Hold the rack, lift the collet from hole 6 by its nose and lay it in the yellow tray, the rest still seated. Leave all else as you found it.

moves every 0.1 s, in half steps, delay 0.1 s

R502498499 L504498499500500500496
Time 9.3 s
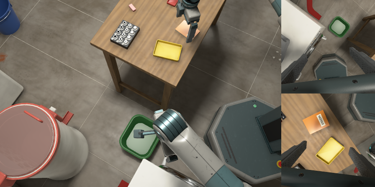C571 R542747412500600500526500403128e605693468 L515730284500600500474500597128e578675227

R496500500497508499500 L502500506501502502500
R484502504493518494500 L501504519502508506489
R466506507485536489500 L497510542503516514500
R446510510476556482497 L495516564504524522489
R430512514470570478500 L492522585507530528500
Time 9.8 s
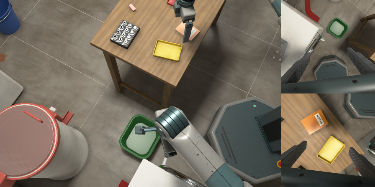C571 R539748413504600495514494401125e604692467 L514731287496600501479498598103e577675227

R420514516469578476500 L492524595507532529490
R416514516467582476500 L492526600508534531500
R414514517467584476500 L493524602508536531489
R412512517466584475500 L493524602508536531500
R410512518466584475497 L493522604508536531489
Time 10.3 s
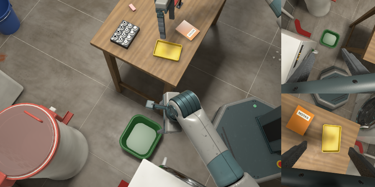C571 R523751416512594468460475412125e598690464 L512736306477597508502492600081e576678230

R408512517466584475500 L493524604508536531500
R406512518467584476497 L493524604509536533489
R404512518467584476500 L495522603509536533500
R405512520466584475500 L496522605509536533489
R403512521466584475500 L496522605508536531500
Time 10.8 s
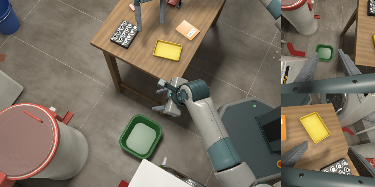C571 R504754420502582443415471456121e589691459 L510741327460590520528491596049e574683236

R402516524466584475500e465540475 L496522605508536531490
R404520523466584475500e466548479 L496520605508536531500
R406526524465584475500e475554486 L497520602508536531493
R416530522467580476500e486556491 L499518595507534529500e496530527
R430534519470570479500e496556495 L498516582508530527500e492536535
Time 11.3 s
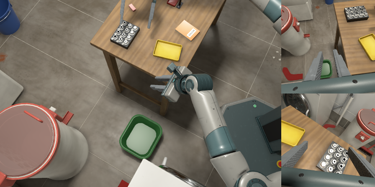C571 R485759425479568430402486515121e582698455 L508746348449579535552495585031e572690243

R450534515476556484500e502550499 L500512566506524521500e495532530
R468528511483542489500 L501508547504516516500e497530525
R481518505489528494500 L503502529504510509500
L503500514502506506497
hold
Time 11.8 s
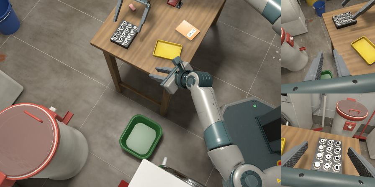C571 R475765428462561431412500548121e583706455 L508748360446571545564500577028e571695248

hold
L502498499
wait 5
R505494496 L504496499
R505492496 L505494496
R505492496
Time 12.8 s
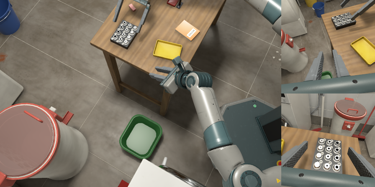C571 R475765428461561431413500549121e584706456 L508748360446571546564500577028e571696248

R505494496
hold
hold
R497512499
R494528500502500499500e479528480
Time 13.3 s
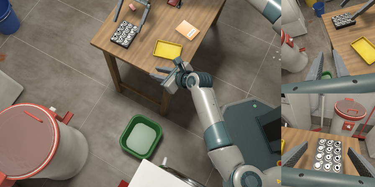C571 R476765427461561431413500549121e584706456 L508748359446571546564500577028e571695248

R491544499e475540475
R491552499502502499500e473546476
R496554500e479546478
R499548498e482542481
R502540499e487536484
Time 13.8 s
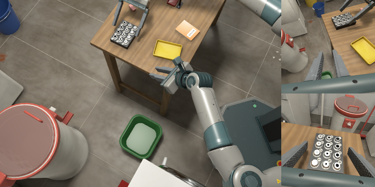C571 R474774428461562432413500549121e581712453 L508748359446571546564500577028e571695248

R503532497e485532484
R504522499e489526487
R504516500e491520488
Re492516490
hold
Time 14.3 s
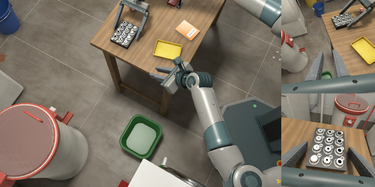C571 R474780428461562432413500549121e580717452 L508748359446571546564500577028e571695248

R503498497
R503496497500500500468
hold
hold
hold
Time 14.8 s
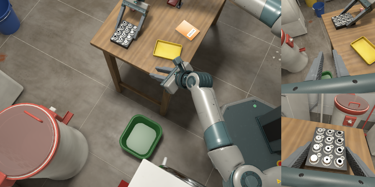C571 R474780428461562432413500549100e580718452 L508748359446571546564500577028e571695248

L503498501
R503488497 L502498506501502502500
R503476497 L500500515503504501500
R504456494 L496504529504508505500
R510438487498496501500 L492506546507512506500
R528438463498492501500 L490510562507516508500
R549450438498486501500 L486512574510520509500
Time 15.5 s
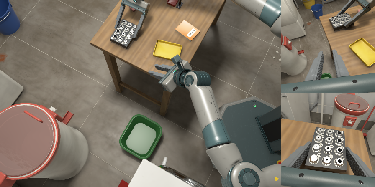C571 R473776427462563432413500549100e581716453 L507749364446569549567500574028e571697250

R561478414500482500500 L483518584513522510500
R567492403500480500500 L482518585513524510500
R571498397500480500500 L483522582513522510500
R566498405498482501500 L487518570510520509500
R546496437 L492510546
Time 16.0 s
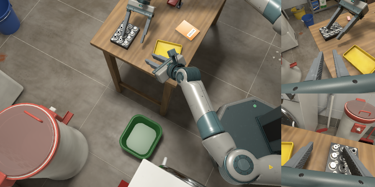C571 R484771412469562428408500540089e589712459 L503753380451562561577499564028e571704260

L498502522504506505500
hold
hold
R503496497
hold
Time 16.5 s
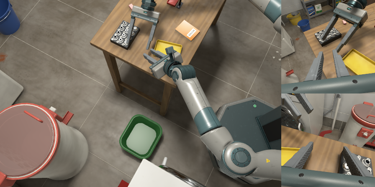C571 R489771404472562426406500535089e592712461 L502754386453559565581499559028e572707265

R501496502500500500508
R492494514500504500500
R479492530500508500525
R462488551500514500500
R450486569500518500504
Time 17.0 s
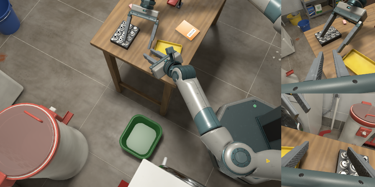C571 R487770407471562427407500537116e591712460 L502754386452559565581499559028e572707265

R443484578500520500500
R443486578500518500500
R449492572500514500500
R458504562501512502500
R473522541
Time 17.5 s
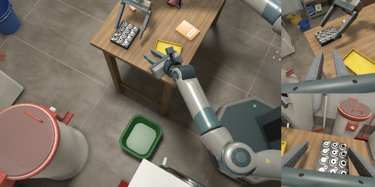C571 R476769422463561430412501547120e586713457 L502754386452559565581499559028e572707265

R485538523
R495544509
R499544503
R501538497
R504532499502500499500
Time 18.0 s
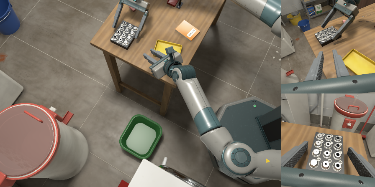C571 R473776426461561431413500549120e582717453 L502754386452559565581499559028e572707265

R504522499
R504514499
hold
hold
hold
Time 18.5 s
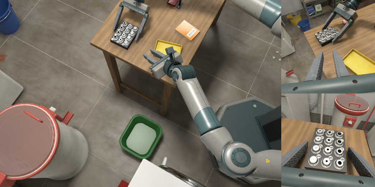C571 R473781426461562432413500549120e581720451 L502754386452559565581499559028e572707265

R504496499500500500469
hold
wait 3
R503494497
R503490497
R503484497
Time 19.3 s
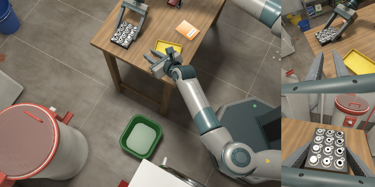C571 R473781426461562432413500549100e581720451 L502754386452559565581499559028e572707265

R503478497
R504474499
R504472499
hold
R504480499
